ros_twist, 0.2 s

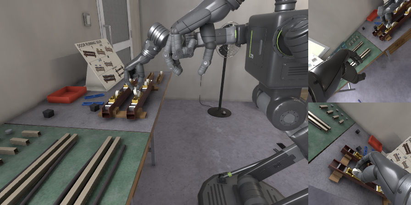R 558 97 963, -1 0 -100, 100 -2 -1, 6, tips 16 36 124, 24 57 125, 7 58 125, -10 43 56, -22 42 51. L 350 401 1105, 0 -1 -100, -98 18 0, 33, tips 15 -23 124, 24 -71 125, 6 -71 125, -10 -40 66, -22 -39 60. Base. Camera 364 809 1196, 15 -91 -38, -99 -15 -3

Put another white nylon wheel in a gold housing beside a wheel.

right_twist: {linear: {x: 0.001, y: -0.002, z: -0.010}, angular: {x: 0.00, y: 0.00, z: 0.00}}
right_gripper: {position: 0.000}
right_thumb: {thumb_x: 0.000, thumb_y: -0.010, thumb_z: 0.005}
right_index: {index_x: 0.000, index_y: 0.006, index_z: 0.003}
right_middle: {middle_x: -0.001, middle_y: 0.005, middle_z: 0.003}
right_ring: {ring_x: 0.000, ring_y: 0.000, ring_z: 0.000}
right_little: {little_x: 0.000, little_y: 0.000, little_z: 0.000}
left_twist: {linear: {x: 0.000, y: -0.002, z: 0.001}, angular: {x: 0.00, y: 0.00, z: 0.00}}
left_gripper: {position: 0.034}
left_thumb: {thumb_x: 0.000, thumb_y: 0.000, thumb_z: 0.000}
left_index: {index_x: 0.000, index_y: 0.000, index_z: 0.000}
left_middle: {middle_x: 0.000, middle_y: 0.000, middle_z: 0.000}
left_ring: {ring_x: 0.000, ring_y: 0.000, ring_z: 0.000}
left_little: {little_x: 0.000, little_y: 0.000, little_z: 0.000}
cmd_vel: {linear: {x: 0.000, y: 0.000}, angular: {z: 0.00}}
